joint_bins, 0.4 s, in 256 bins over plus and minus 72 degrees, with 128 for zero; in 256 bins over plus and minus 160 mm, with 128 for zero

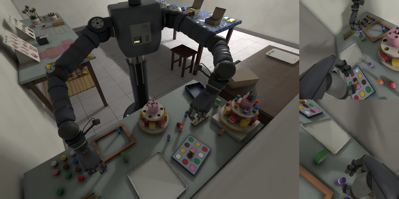R joints 57 54 -68 65 87 -41 -20, 638 -403 81, 0 0 -100, 93 38 0, 27, tips 15 26 124, 23 67 125, 6 68 125, -10 40 66, -21 39 59. L joints 73 26 -67 69 90 -67 -33, 638 71 224, 0 0 -100, -35 94 0, 26, tips 15 -26 124, 23 -67 125, 6 -67 125, -10 -40 66, -21 -39 59. Torso joints 760. Base. Camera 936 -235 740, -66 21 -73, 35 94 -5

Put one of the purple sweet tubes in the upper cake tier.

128 128 128 128 128 128 128 72 128 128 128 128 128 128 128 128 128 128 128 128 128 128 128 126 138 127 124 122 137 141 72 128 128 128 128 128 128 128 128 128 128 128 128 128 128 128 129 128 128 128
